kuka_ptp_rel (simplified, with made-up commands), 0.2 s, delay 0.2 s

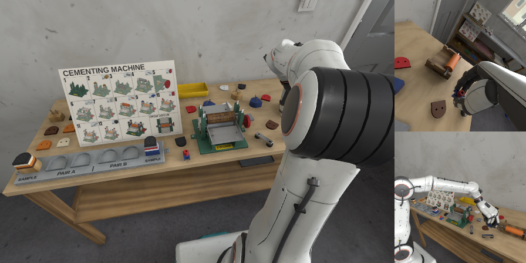R joints 25 10 100 -56 69 63, 541 -331 83, 2 4 -100, 0 -100 -4, 18, tips 22 54 176, 34 93 178, 9 94 177, -14 60 80, -31 60 72. Torso joints 320. Base. Head -10 46. Camera 21 142 588, 69 -12 -72, -17 -99 0

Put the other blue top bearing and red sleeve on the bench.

PTP_REL {A1 2.53, A2 2.66, A3 -0.53, A4 0.70, A5 -3.76, A6 0.39}
GRIP(2.8)
